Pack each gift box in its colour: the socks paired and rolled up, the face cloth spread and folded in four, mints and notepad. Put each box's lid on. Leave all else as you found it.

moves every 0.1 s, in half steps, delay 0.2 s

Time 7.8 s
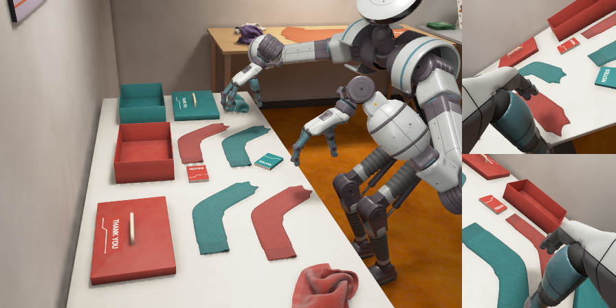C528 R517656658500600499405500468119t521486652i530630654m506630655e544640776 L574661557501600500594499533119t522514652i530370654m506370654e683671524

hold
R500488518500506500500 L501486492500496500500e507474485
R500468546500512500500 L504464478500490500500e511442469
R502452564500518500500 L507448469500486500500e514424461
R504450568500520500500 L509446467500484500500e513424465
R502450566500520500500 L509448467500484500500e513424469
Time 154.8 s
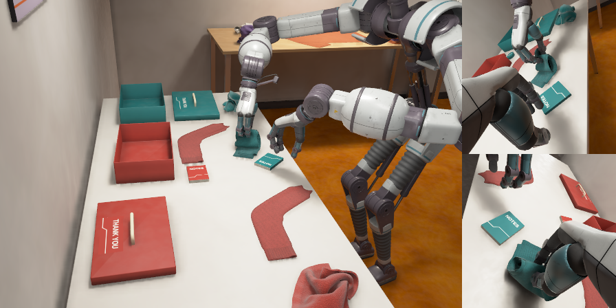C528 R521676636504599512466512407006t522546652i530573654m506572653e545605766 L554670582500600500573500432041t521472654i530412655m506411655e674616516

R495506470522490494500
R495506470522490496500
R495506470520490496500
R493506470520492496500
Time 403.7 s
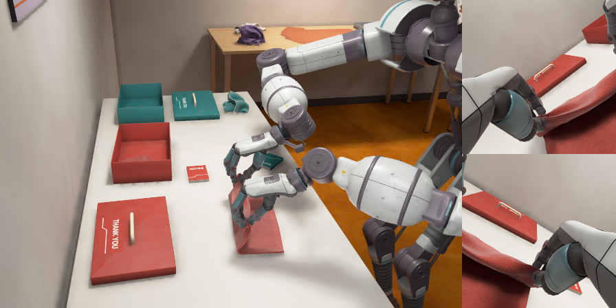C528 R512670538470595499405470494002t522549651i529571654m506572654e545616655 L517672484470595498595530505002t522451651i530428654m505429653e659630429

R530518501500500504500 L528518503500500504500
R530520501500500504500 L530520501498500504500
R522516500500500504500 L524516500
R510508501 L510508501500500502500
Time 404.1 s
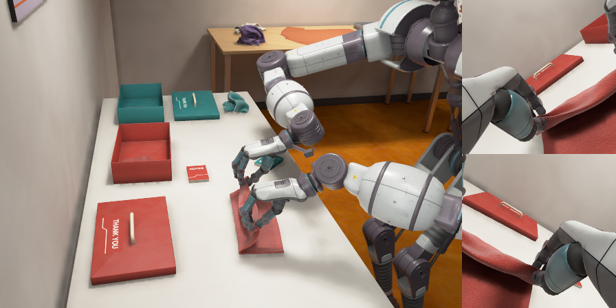C528 R518673538467594498406467495002t522549651i529571655m506572654e546619655 L523675484467594498594533505002t522451651i530428654m505429653e665632428

hold
hold
hold
hold
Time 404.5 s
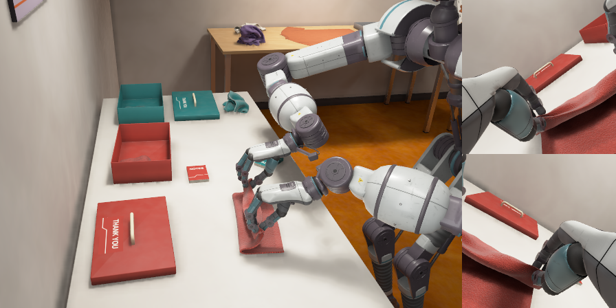C528 R520675539466594498406466495002t522549651i529571655m506572654e546621654 L526677484466594498594534505002t522451651i530428654m505429653e669633427

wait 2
R508510499 L506510495
R516520499e501508492 L511520493
R520524496 L513524491
R516520497 L511520491
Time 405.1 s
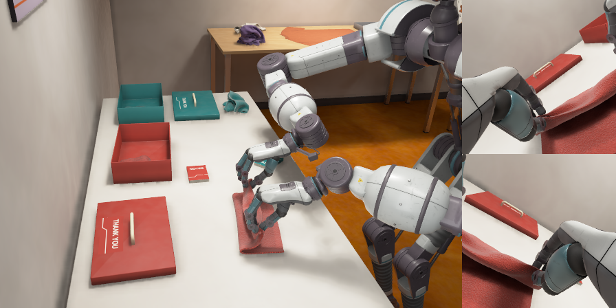C528 R521677539466594498406466495002t522549651i529571655m506572654e546622654 L526678483466594498594534505002t522451651i530428654m505429653e670634427

R514520499500500498500 L510520495500500498500
R512520501500500496500 L510520499500500496500
R510520501502500496500 L508518501500500496500e502494498
R508518499501500494500t501512496i500489496m500496498 L508518501500500496500t501488496
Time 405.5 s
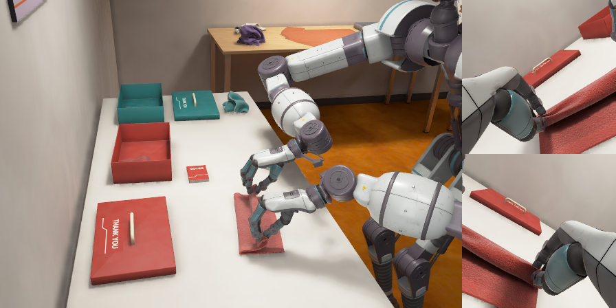C528 R524681538466594498406466495002t522549651i529571655m506572654e547624653 L529682482467594498594534505002t522451651i530428654m505429653e672634427

R508510499499500494500t501509497i500491497m500497499 L508512499501500494500t501490497i500509497m501503499
R508506501499500492500t500508498i500492497 L508506499501500492500t501491497
R506502501501500492500t500505499i500495498m500498499 L506498499499500492500t501494498i500506498m500502499
R504500502501500492500t499498500i500499499m500500499 L506500501501500492500t500501500i500501499m500499500
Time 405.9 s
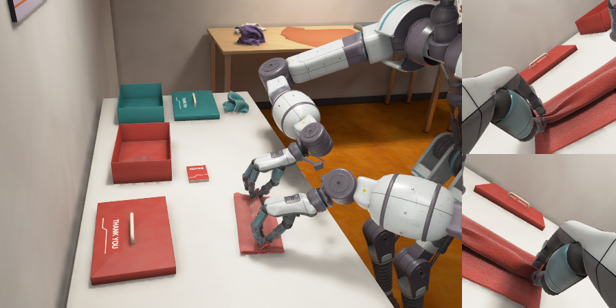C528 R526684538470595498405470495002t522549652i530571655m506572654e548625653 L531686482470595499595530505003t522451652i530428654m506429654e672633427

R506500499501500492500t499490501i500505500m500505500 L506502501501500490500t499509501i500495500m500494500
R506500499499500492500t499493501i500502500m500501500 L506500499499500490500t499507502i500497501m500497501
R506500499499500492500t499491502i500506501m500504501e496494500 L506500499499500492500t500509502i499494501m500495501
R506500501501500492500t500497500i500503500m500502500 L506502501501500492500t500504500i500497500m500498500
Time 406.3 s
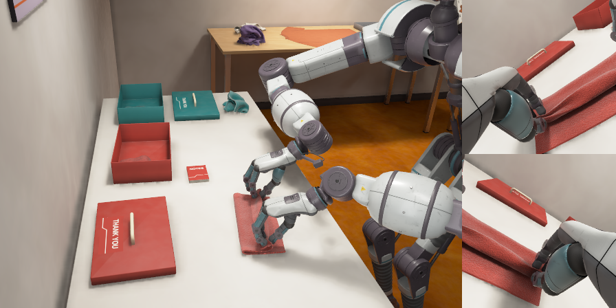C528 R528684538476597499403476495007t522546652i530572654m506574654e548625653 L532686482476597499597524505007t522454652i530427654m506427654e671632426

R506500501501500490500t500495500i500505500m500505500 L506500501501500492500t500505500i500495500m500495500
R506500499501500490500t501500500i500501500m500501500 L504498500501500492500t500499500i500501500m500500499
R506500499501500492500t500497500i500503500m500503500 L506500499501500492500t500502500i500498500m500497500
R506500499499500492500 L506502499499500490500m500499500
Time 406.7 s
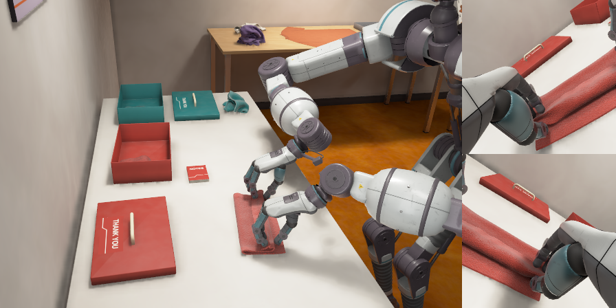C528 R529685538482598499402482494019t521538653i530578655m506578654e548625654 L534686482482598499598518505020t521462653i530422655m506422654e669630426

R504502502499500492500t500495500i500505500m500505500 L506502499499500490500t500505500i500494500m500495501
R504502502501500492500t500492500i500507500m500507500 L504500502501500492500t500508500i500492500m500492500
Rt500491500i500509500m500509500 Lt500510500i500491500m500490500
R502500500 Lt500507500m500493500
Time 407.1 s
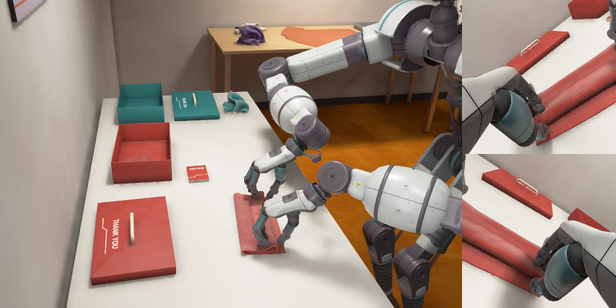C528 R531685538489599499401489494028t521534653i530582655m506582654e548625654 L536686482489599499599511506027t521466653i530418655m506418655e667629425

hold
hold
hold
R502500500499500494500 L504500500499500494500
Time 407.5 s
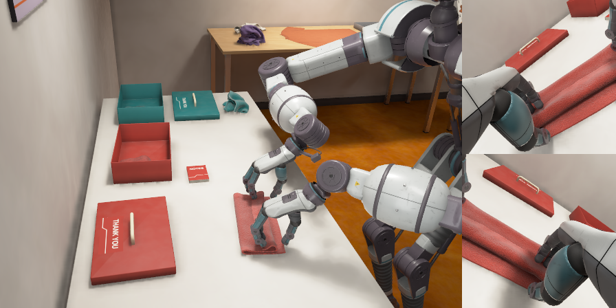C528 R532685538490600500401490494043t521527653i530590655m506590654e548625654 L536686482491600500599509506043t521474653i530411655m506410655e667629425

R506500499501500488500 L508500499501500488500
R508500501501500486500 L508500499501500486500
R510500501501500486500 L508500501501500486500
R510500501501500490500e498494500 L510500501
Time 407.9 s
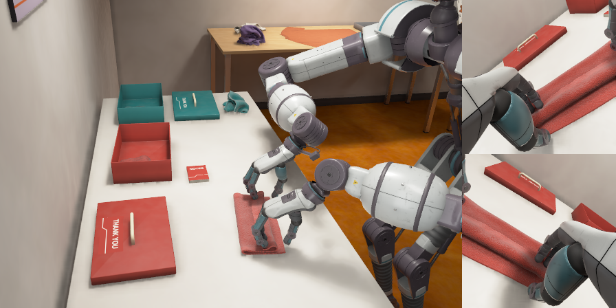C528 R533685538496600500400496494044t521526653i530590655m506590654e548625654 L537687482496600500600504506044t521474653i530410655m506410655e666628425

R514500501e498494500 L514500501500500496500
R518500500 L518500500
R518500500 L518500500500500498500
R516500503500500498500 L518500500
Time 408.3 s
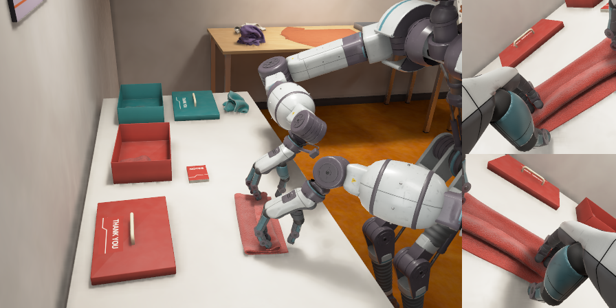C528 R536685539502600500400502494044t521526653i530590655m506590654e548624654 L540687483502600500600498506044t521474653i530410655m506410655e665627425

R516500503 L516502501
R516500501 L516502501500500498500
R518500500 L516500501
R516502501500500498500 L516500501
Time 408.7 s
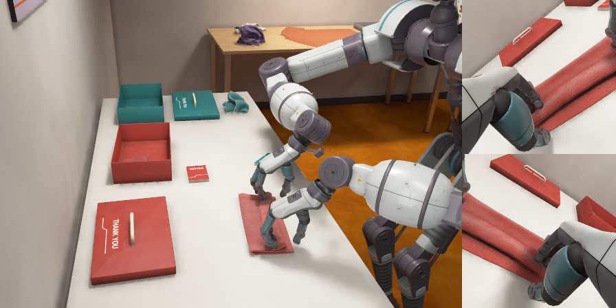C528 R539685539503600500400503494044t521526653i530590655m506590654e548625655 L544687483502600500600498506044t521474653i530410655m506410655e668626424

R516502501 L516500501500500498500
R516500501500500498500 L516500501e507488493
R516500501502500498500 L516502501502500496500
R516502501502500496500 L516502501
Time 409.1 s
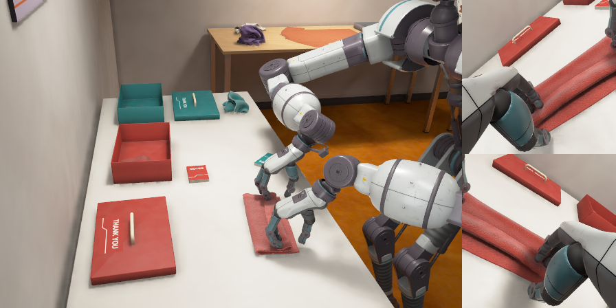C528 R543685539504600500400503494044t521526653i530590655m506590654e549626654 L548687483503600500600497506044t521474653i530410655m506410655e670625423

R516502501e500498498 L516502501
R516502501e498498498 L516502501500500498500
R514500501500500498500 L514500501
L510502501500500498500m500501500
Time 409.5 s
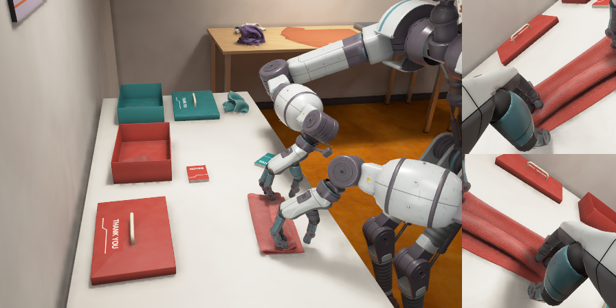C528 R546685539505600500400505494044t521526653i530590655m506590654e549627654 L551687483505600500600495506044t521474653i530410655m506410655e672623422

R502498500
hold
hold
R502494500 L500494500
R502488500500500502500m500500501 L502488500500500502500i499499500
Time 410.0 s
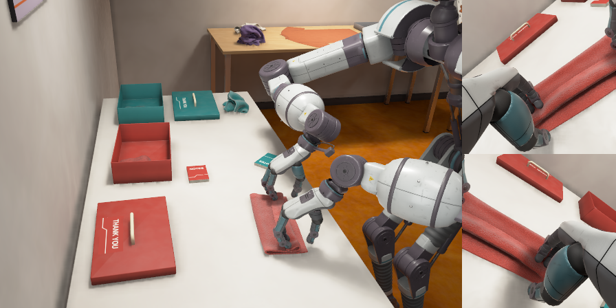C528 R548685539506600500400506494044t521526653i530590655m506590654e549627654 L553687483506600500600494506044t521474653i530410655m506410655e673623422

R502484500 L502484500
R502486500500500504500 L502484500500500502500
R502484500m500500499 L502484500500500502500i501500500m500499500
R500486500500500502500 L500486500500500502500
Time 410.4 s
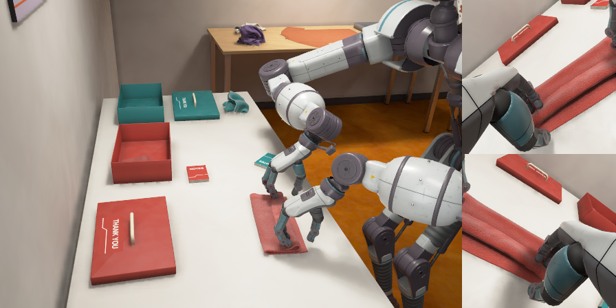C528 R548683539505600500400505494044t521526653i530590655m506590655e549626653 L553685483505600500600495506044t521474653i529410655m506410655e674622421

R494488499 L494488501500500502500
R486492499 L486490499
R482492500 L482492500
R482492500 L482492500
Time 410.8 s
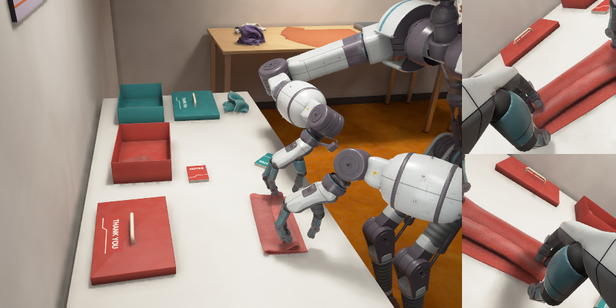C528 R548680539503600500400503494044t521526653i530590655m506590654e548626653 L553682483503600500600497506044t521474653i530410655m506410655e674621421

R482492500 L482494500
R484494499e496488502 L484494499
R490496499 L490496499
hold
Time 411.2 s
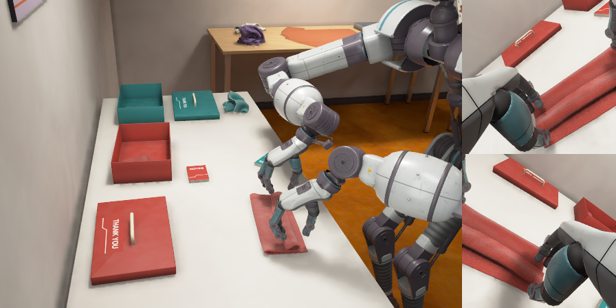C528 R544678539504600500400504494044t521526653i530590655m506590654e547623654 L548680483503600501600497506044t521474653i530410655m506410655e670622422

R500500500
hold
Rt501499500i500501500m500501500 Lt500501500i500499500m500499500
R500504496498498502500 L500504504500502502500
R499508494498496504500t500498500i500502500m500502500 L503508508500502504500
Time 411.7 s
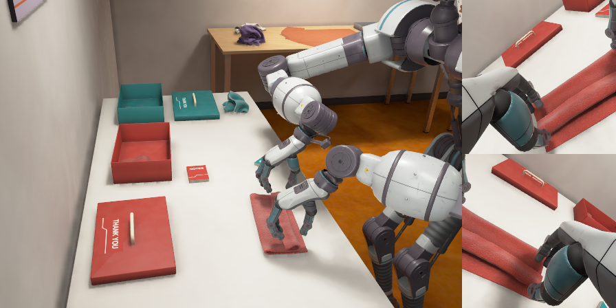C528 R543678539504600500400504494044t521526653i530590655m506590654e547623654 L547679483503600500600497506044t521474653i530410655m506410655e670622422

R499510492501494506500t500498500 L503508510499502506500t500502500i500499500m500499500
R499508492501494506500t500498500 L503508510499504506500
R499508492498494504500t500498500i500502500m500502500 L503510510500504504500t501503500i500498500m500498500
R499510494498494504500t500498500 L501510508500502504500t501501500i500499500m500499500
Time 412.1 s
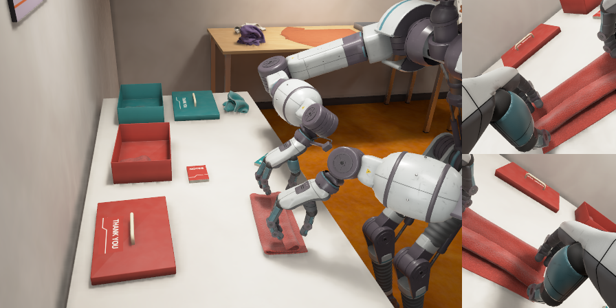C528 R543679538500600500400500491048t521524653i530592655m506592654e547623653 L548681485500600500600500504047t521475653i530408655m506408655e671623422

R497510494500492504500t500497500i500502500m500502500 L501508510501502506500t500503500i500497500m500497500
R497510492500494504500t500498500 L501508510500504504500t500502500
R499510494498496504500 L500510504500502504500
R500514498498498504500 L500514502
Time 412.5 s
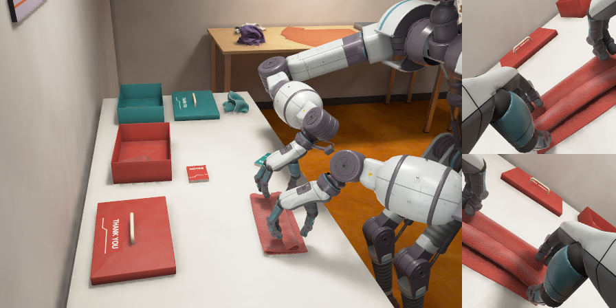C528 R542681536497600500401497486052t521522653i530594655m506594654e547624653 L548683487497600500600503502052t521478653i530406655m506406655e672624423

R500514502 L502514500500500502500
R500514500500500502500 L500514500500500502500
R500514500500500502500 L500514500500500504500
R500514500498500502500e500502498 L500514500
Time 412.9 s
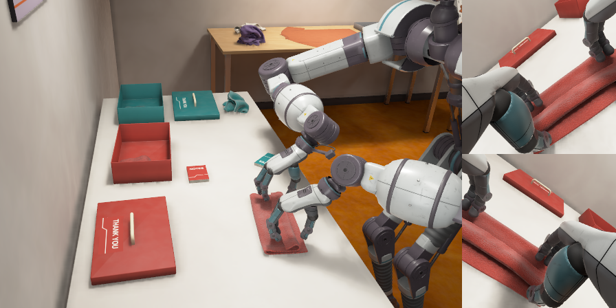C528 R542684536495600499401495485053t521521653i530594655m506595654e548625653 L548686487495600500600505501054t521479653i530405655m506405655e673626423

R500514500498500504500 L500514498498500502500e502502500
R500512500 L500512500498500502500e502500500
L500506500500500502500
R500504500
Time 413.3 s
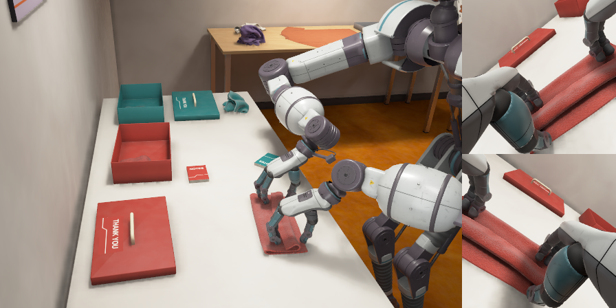C528 R542687536492600499401492485053t521521653i530594655m506595654e548626653 L548689487493600500600507501054t521479653i530405655m506405655e674627423

L500504500
hold
Rt500498500i500502500m500502500 Lt500502500i499499500m500499500
R498502500t501497500i500503500m500503500 L498504500t500504500i499498500m500498500
R496502498i500502500 L494504501t500503500i500499500m500499500
R494502499t501494501i500504500m500505501 L494504501t501506500i500496500m500496500
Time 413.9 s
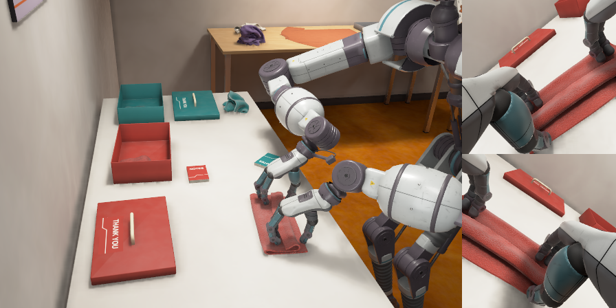C528 R542688536493600499401492485053t521521653i530595655m506595654e548626653 L548689487492600500600508501054t521479653i530405655m506405655e674627423

R494502499m500503501 L494504499t501504500i500499500m500498500
R494502499t501492501i499506500m500506501 L494504499500500500500t501506500i500496500m500495500
R494504499500500498500t500495500i500501500m500503500 L494504501500500498500t501504500i500499500m500499500
R494504499t501492500i500503500m500506500 L496504500t501507500i500495500m500495500
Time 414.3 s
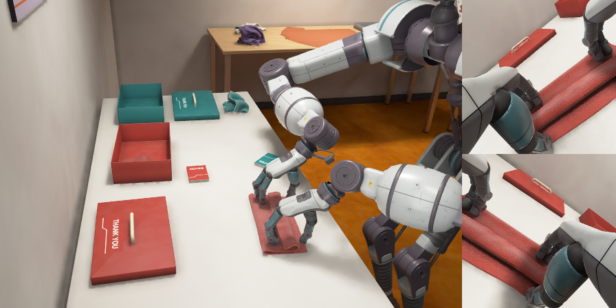C528 R541687536493600499401492485061t521518653i530599655m506599655e548626653 L547689487493600500600507501061t521483653i530402655m506402655e673627423

Rt501494499i500501500 L496504500t501504500i500498500m500498500
R496502500t501491499i500505500m500507499 L494502501t501507500i500495500m500494500
R494502501t501493499i500503500m500504499 Lt500504500i500499500m500496500
R494502499t500492500i500505500m500506500 L494504501t500507500i500495500m501493500
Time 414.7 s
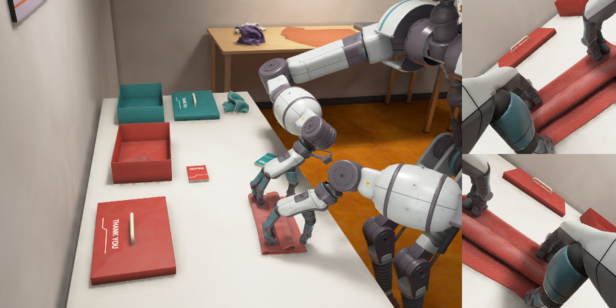C528 R540688535494600499401494485070t521513653i530602655m506604655e548626653 L546689487494600500600506501068t522487653i530399655m506398655e672627424

R494502499500500498500i500505500m500505500 L494504501t500508500i500495500m501492500
L496502500500500498500m500495500
Ri500503500 Lt500506500m500499500
Rt500505500i500498500m500499500 Lm499502500
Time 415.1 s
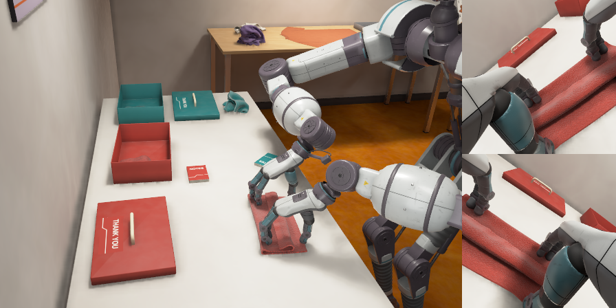C528 R539688535494600499401494485084t522504653i530607655m506610654e548626653 L545689487494600500600506501079t521492653i530394655m506391655e671628424

Rt500513500i500493500m500496500 Lt500501500m499500500
Rt500520500i500488500m500493500 Lt500493500i500503500m500501500
Rt500519500i500488500m500492500 Lt500487500i500506500m500502500
Rt500510500m500493500 Lt501484500i500508500m500503500
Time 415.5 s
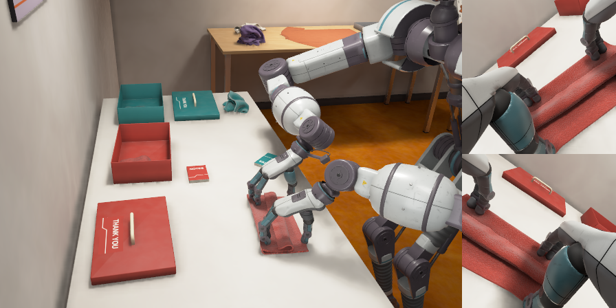C528 R539688535495600499401494485081t522508653i530606655m506611654e548626654 L544689487495600500600505501084t521496653i530392655m506391654e670628424

Ri500494499m500493500 Li500507500m500504500
Ri500495499m500493500 Lt500494500m500505500
Li500503500m500505500
Ri500498500m500496500 Lm500504500
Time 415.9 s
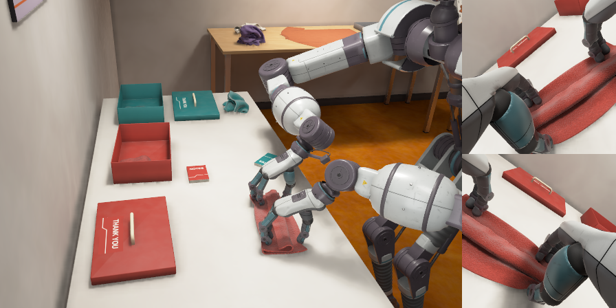C528 R539688535494600499401494485054t522524653i530595655m506602654e548626654 L545689487495600500600505501066t522482653i530400655m506393654e671628424

Rt500499500 Li500502500m500503500
Rm500498500 Lm500503500
Rm500498500
Li500501500
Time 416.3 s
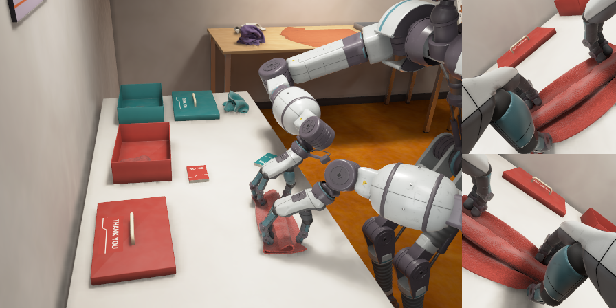C528 R539688535494600499401494485050t522524653i530592654m506597654e548626654 L545689487495600500600505501061t522481653i530402655m506398655e671628424

hold
R500500500t499499500 Lt499500500i500501500m500501500
R498498500501502494500t499495500i500505500m500503500
R494496499503502490500t500497500i500503500m500501500
R494496499503500488500t500494500i500507500m500504500 Lm500501500
R494496499501498488500t500498500i500503500m500501500
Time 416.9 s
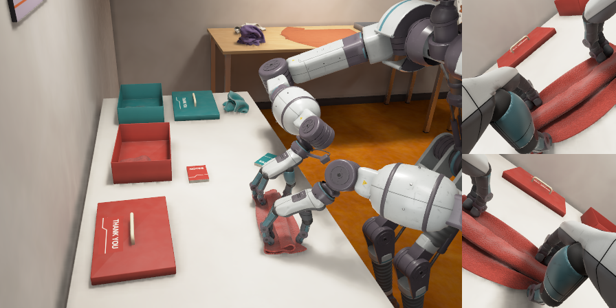C528 R539688535496600499401496485052t521522653i530592654m506596654e548626653 L545689487495600500600505501059t521481653i530403655m506400655e671628424

R494496499501500492500t500495500i500507501m500504501 Li500501500
Rt500499500i500504501m500502501 Lm500501500
R496500498t500496500i500506500m500505500
R494502499t500499500i500502500m500502500
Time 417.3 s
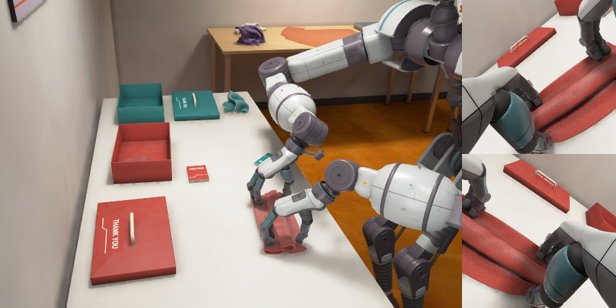C528 R538687535504600500401504485061t521518653i530598654m506599654e548624653 L544689487495600500600505501059t521481653i530404655m506401655e671628424

hold
R496500500t500503500i500498500m500497500
R494500501i500499500m500499500
R494502499500500498500t500507500i500496500m500498500
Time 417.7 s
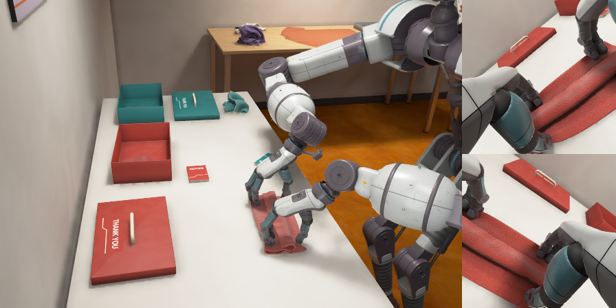C528 R537687535504600501401504485066t521515653i530602655m506602655e548624653 L544689487495600500600505501058t521481653i530404655m506401655e671628424

R496502498t500501500i500498500m500498500
R496502498500500502500i500499500m500499500
R500504500499500510500t500506499i500495499m500497499e498498500
R504506500497500516500t500501500i500498500m500498500
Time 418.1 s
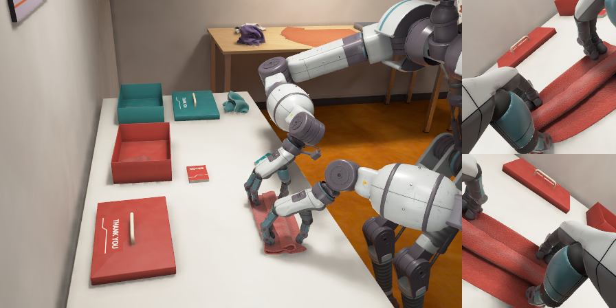C528 R536687535505600501401505485059t521520653i530599655m506600655e548624653 L544689487495600500600505501058t521481653i530404655m506401655e671628424

R504506502498500518500t500503500i500497500m500498500
R504506500497500516500t500497500i500500501
Rt500498500m500499500
Ri500501500
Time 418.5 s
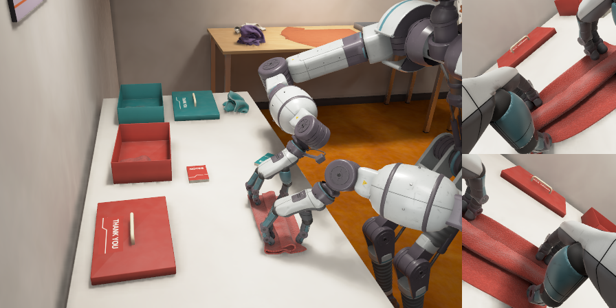C528 R536687535494600499401494485055t521522653i530596654m506597654e548625653 L544689487495600500600505501058t521481653i530404655m506401655e671628424

R500504500
Rt501497501
R500502500t501496501 Lm500501500
R500496500500500496500 L496494498500500496500
R500488500501500490500t501495500i500501500m500501500 L492486499501500494500t500501500i500499500
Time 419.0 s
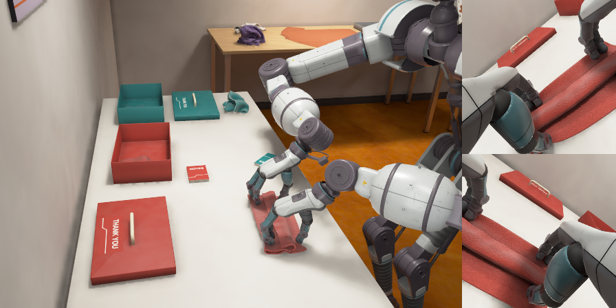C528 R536687535491600499402491485055t521522653i530596655m506596654e548626653 L545689487495600500600505501058t521481653i530404655m506401655e671628424

R500484500503500488500 L490482501501500492500i500498500
R500482500503500488500t500499500i500502500m500502500 L492482501499500492500
R500482500501500488500t499501500m500501500e494482501 L492480499499500492500
R498482500501500490500t499504500i500498500m500498500 L492484499499500492500t500498500i500502500m500502500
